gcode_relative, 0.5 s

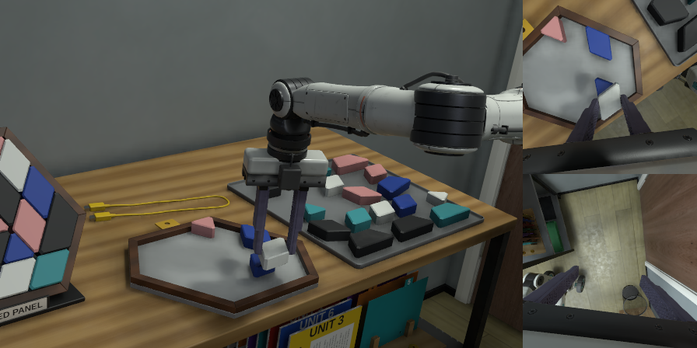R 483 -473 226, 0 0 -100, 0 -100 0, 128. L 201 587 75, 0 -1 -100, -20 -98 0, 46. Base. Camera -821 1101 692, 83 -39 -39, -37 -92 11

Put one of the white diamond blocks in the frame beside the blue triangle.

T2 G91 G1 X-13.6 Y7.4 Z-5.2 A0.0 B-0.1 C0.2 S35.7
